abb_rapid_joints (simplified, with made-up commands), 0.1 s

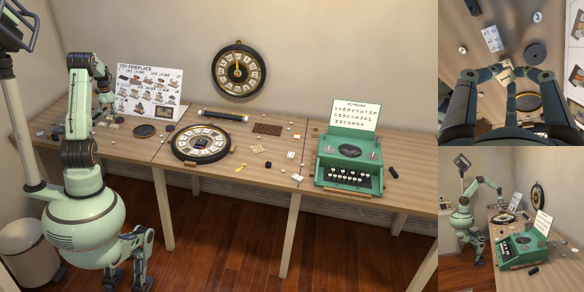R joints -22 30 87 -4 53 75, 495 204 861, 0 2 -100, 63 -78 -1, 28, tips 0 -24 147, 12 7 144, -23 14 148. Torso joints 183. Base. Camera -910 -841 1858, 77 22 -60, 27 -96 -2
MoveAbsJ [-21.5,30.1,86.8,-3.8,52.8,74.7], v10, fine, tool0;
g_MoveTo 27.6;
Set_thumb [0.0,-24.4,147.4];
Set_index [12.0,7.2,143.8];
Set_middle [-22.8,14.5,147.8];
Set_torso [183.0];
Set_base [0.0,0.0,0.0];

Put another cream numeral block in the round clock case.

MoveAbsJ [-15.0,27.5,90.5,-2.8,51.9,52.1], v400, fine, tool0;
g_MoveTo 12.7;
Set_thumb [0.0,-15.9,144.5];
Set_index [11.9,7.2,143.8];
Set_middle [-13.8,3.5,142.8];
Set_base [0.1,0.3,0.0];
